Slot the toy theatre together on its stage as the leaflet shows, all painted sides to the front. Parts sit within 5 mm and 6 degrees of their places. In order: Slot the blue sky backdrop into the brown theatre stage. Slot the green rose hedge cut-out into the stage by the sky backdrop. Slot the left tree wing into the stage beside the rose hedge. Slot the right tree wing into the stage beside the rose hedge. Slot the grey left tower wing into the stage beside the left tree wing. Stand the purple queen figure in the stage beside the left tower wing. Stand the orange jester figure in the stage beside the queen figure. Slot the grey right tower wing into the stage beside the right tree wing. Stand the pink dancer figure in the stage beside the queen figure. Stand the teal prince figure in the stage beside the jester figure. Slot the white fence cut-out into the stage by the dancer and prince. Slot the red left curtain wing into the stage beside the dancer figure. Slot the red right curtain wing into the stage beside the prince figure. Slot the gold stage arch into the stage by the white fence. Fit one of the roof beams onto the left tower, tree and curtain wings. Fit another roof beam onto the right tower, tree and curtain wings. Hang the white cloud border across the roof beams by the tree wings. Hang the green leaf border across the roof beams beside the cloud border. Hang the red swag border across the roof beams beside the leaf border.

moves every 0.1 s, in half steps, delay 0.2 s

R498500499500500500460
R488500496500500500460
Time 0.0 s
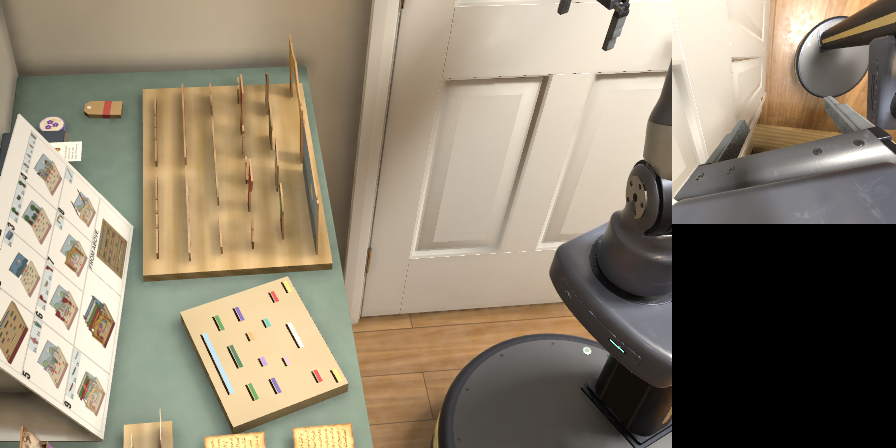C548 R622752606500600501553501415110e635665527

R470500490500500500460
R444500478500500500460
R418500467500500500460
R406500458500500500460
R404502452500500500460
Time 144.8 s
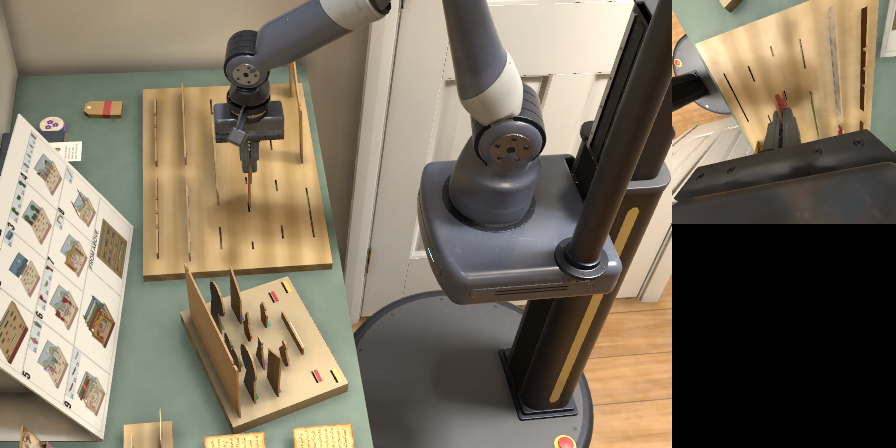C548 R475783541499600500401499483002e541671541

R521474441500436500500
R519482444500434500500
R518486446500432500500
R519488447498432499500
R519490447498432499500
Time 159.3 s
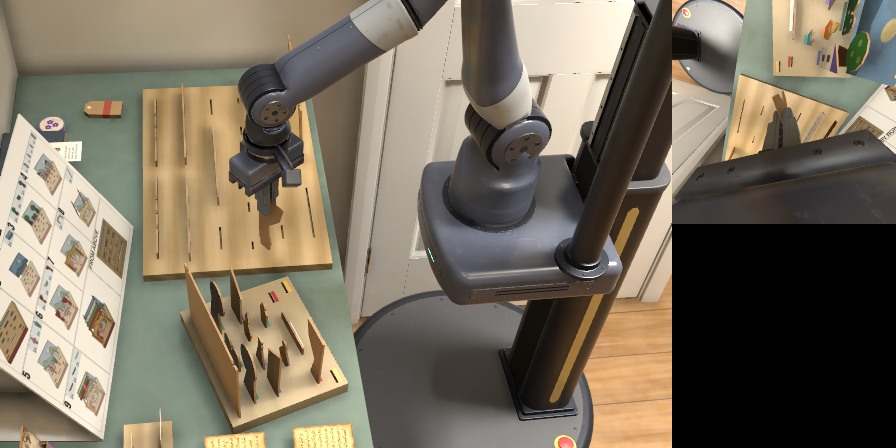C548 R484775503500600500420500439002e549668529

R512550450498520499500
R507546473
R503534492499502502500
R502518501
hold
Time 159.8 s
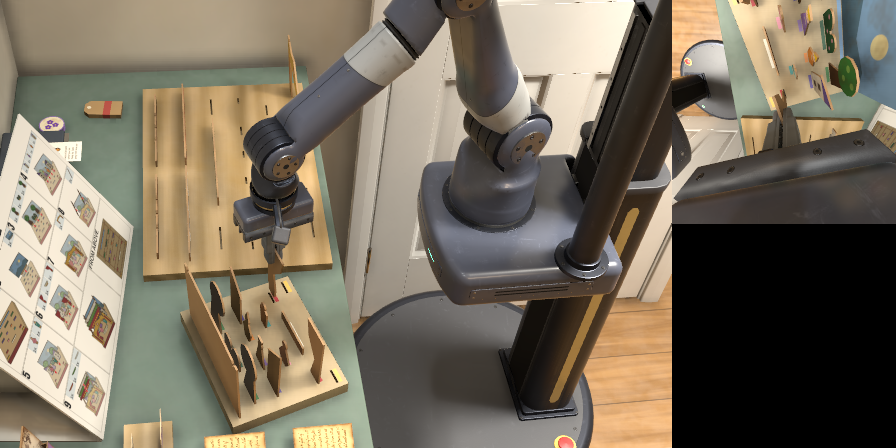C548 R487786492499600500410499456002e543672522

hold
hold
hold
R500498503
R499498504
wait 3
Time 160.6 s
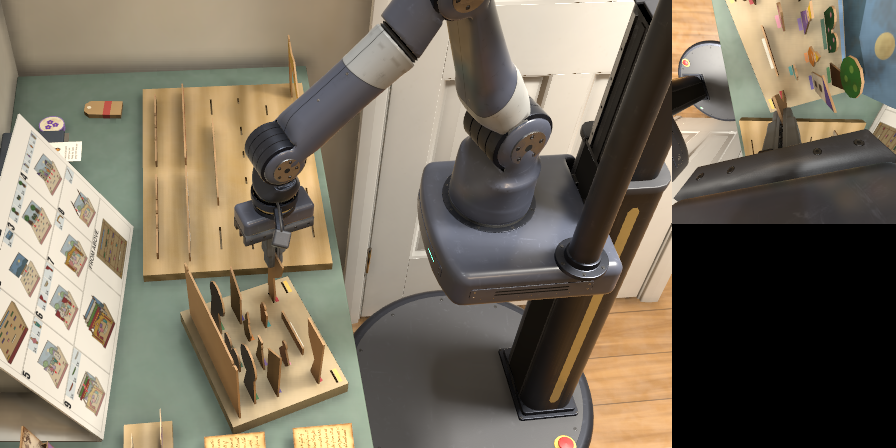C548 R487787492499600499410499456002e543672522

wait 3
R502502501500500500505
R502504501
R500506503
R500508503500498500500
R502514501
R502516501
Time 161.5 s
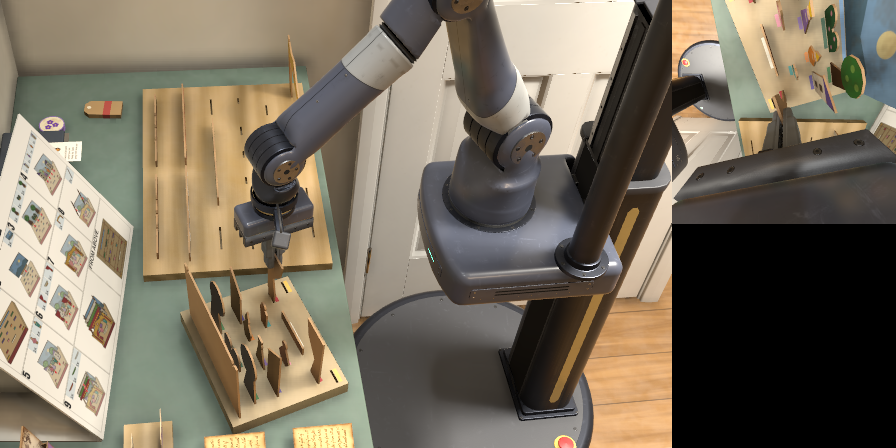C548 R487788492499600499410499456003e543672522

R502514501500500500505
R500512503
hold
R502502501
hold
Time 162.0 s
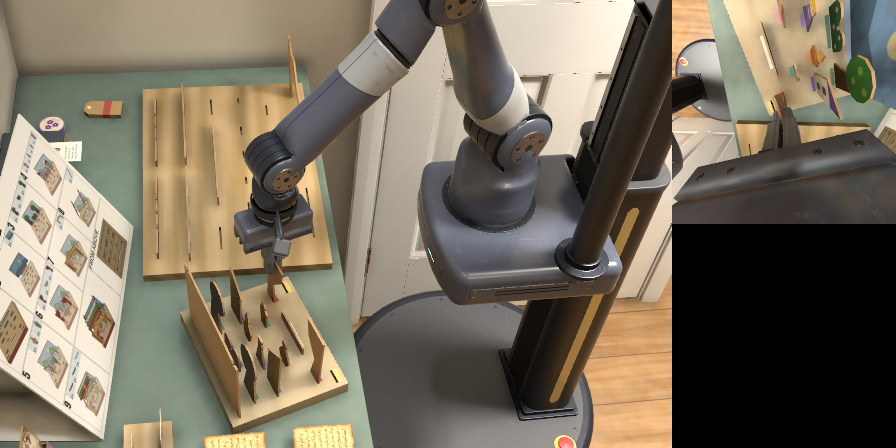C548 R487792492499600500411499455003e540674521

hold
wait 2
R502500501498500499513
R502498501
hold
R502494501
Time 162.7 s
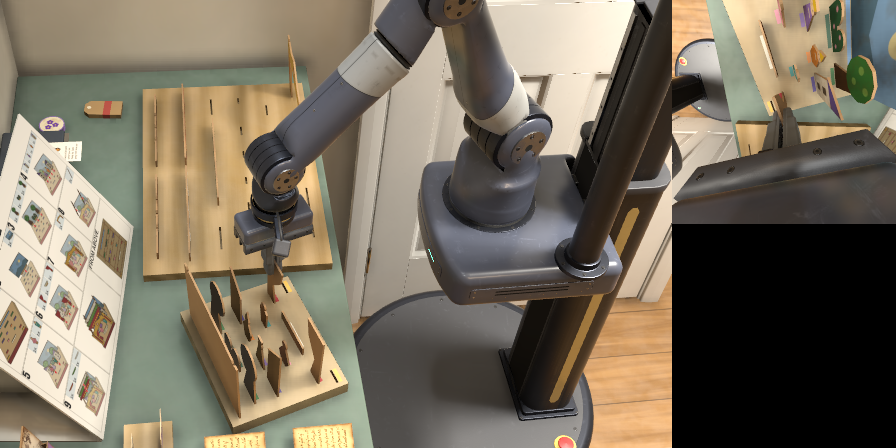C548 R487792492499600499411499455003e540674521

R500478503
R501458506500500500517
R502438524
R503424547500502500500
R504430575500504500500
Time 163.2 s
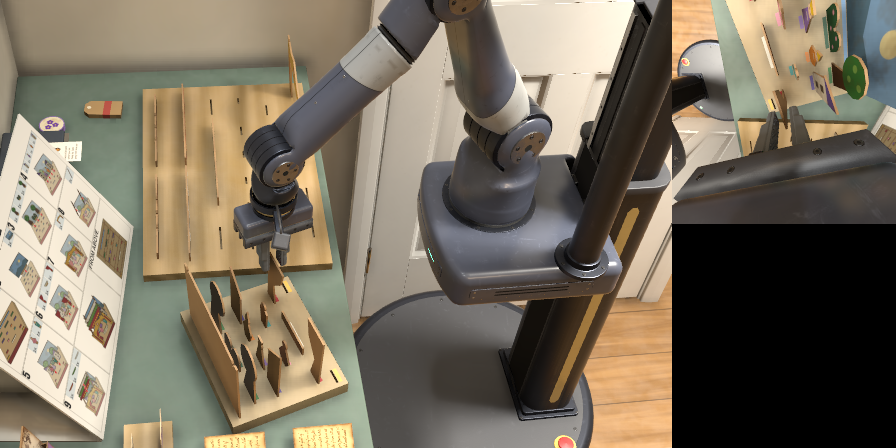C548 R487786493500600499411499455022e545671524

R506444594500508500500
R508456603500510500500
R507462605502510501500
R509470609503510500500
R508474610501510498500
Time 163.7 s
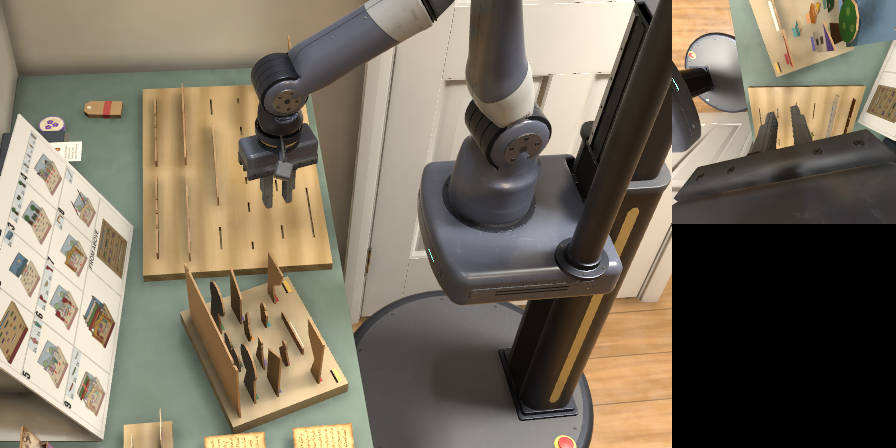C548 R488769516499600499408499461022e558665536

R508478610501510498500
R508480613500510500500
R510482612502510501500
R508482613503512500500
R508484613503512500500
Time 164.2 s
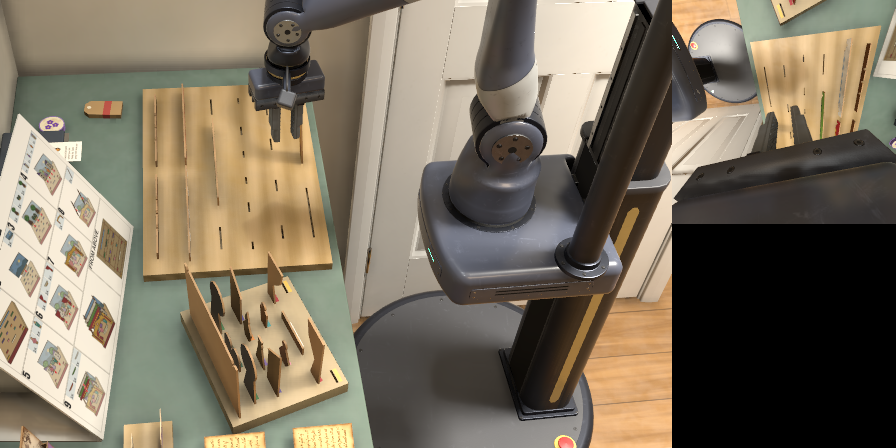C548 R489763543499600499405499469022e564664542

R508488613501510498500
R508490613501510498500
R508494613502512501500
R508502613502510501500
R506508609503510500500
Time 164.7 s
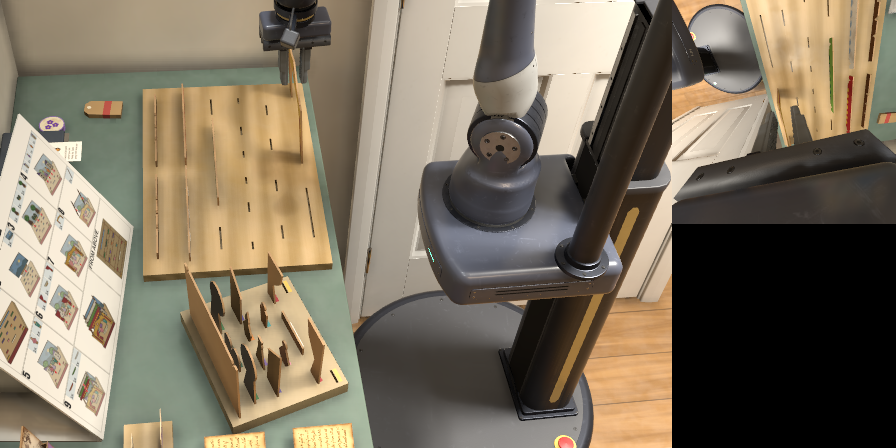C548 R492759576500600499402499480022e562664549

R506524594
R505538571
R501540538500502500500
R499536514
R500520500
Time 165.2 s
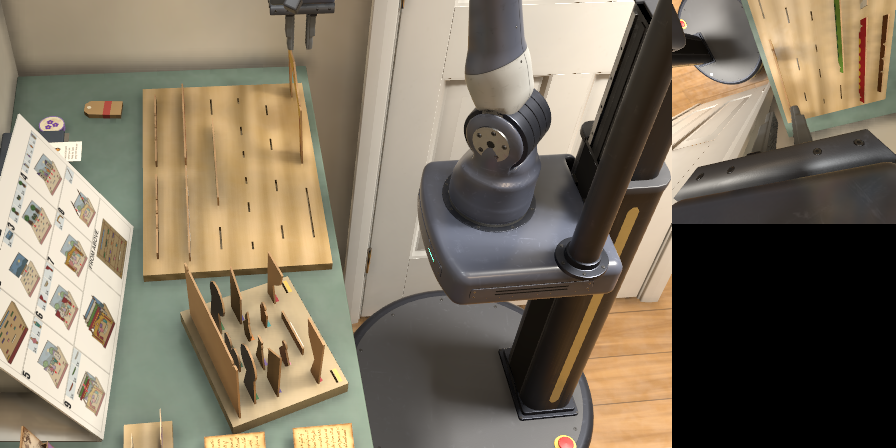C548 R493765601500600500401499486022e555667559

R501506498
hold
R500500500
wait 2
R501500498
R500500497
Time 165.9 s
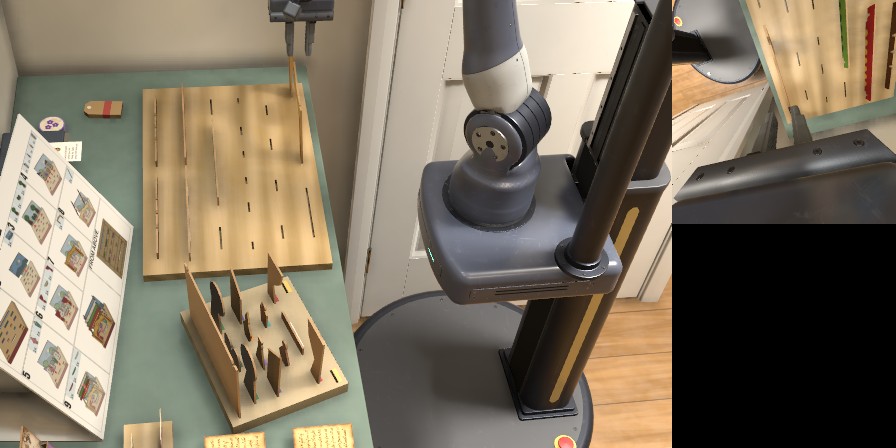C548 R493769601499600500401499487022e554668559

R500500497
hold
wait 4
R502512501
R503526500
R503542500
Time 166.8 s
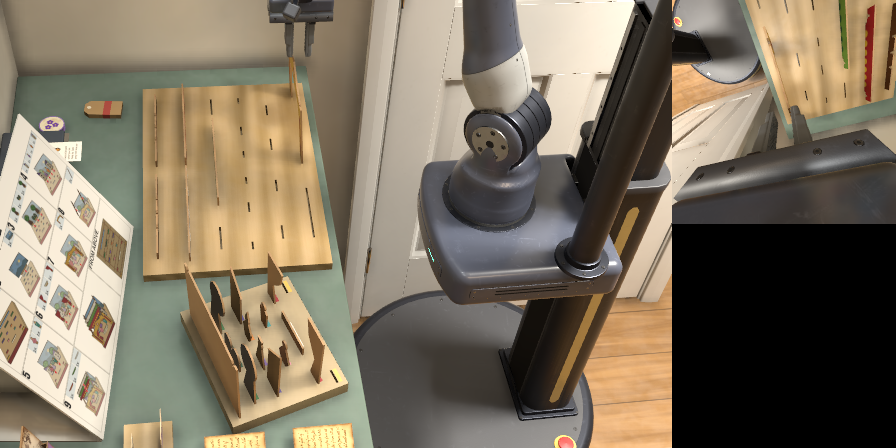C548 R493770601499600500401499487022e553668560

R500550500
R500542500
R501528498
R501514498
hold
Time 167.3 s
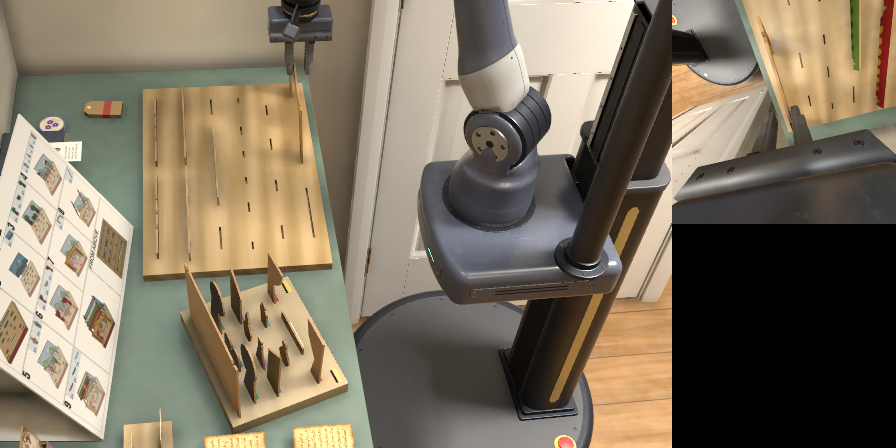C548 R493780601500600500401500487022e549670563

hold
R500498500502500501478
hold
hold
hold
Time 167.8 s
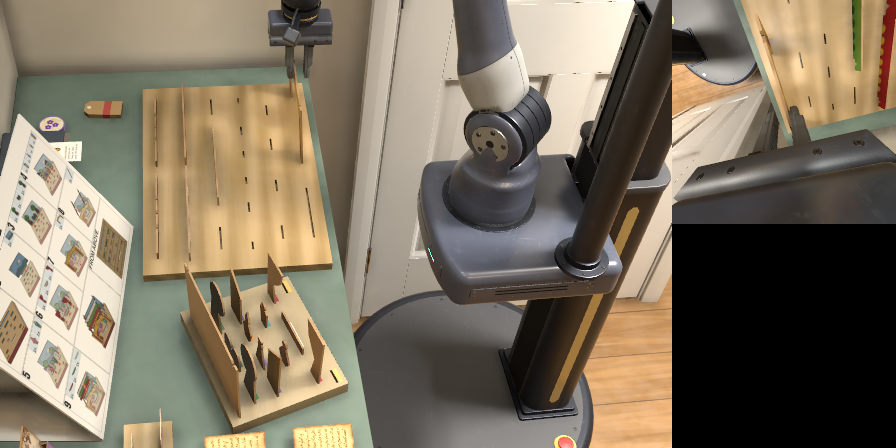C548 R493781601499600500401499487015e549670563

hold
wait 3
R502486501
R501468498
R504444491
R507426480500498500500
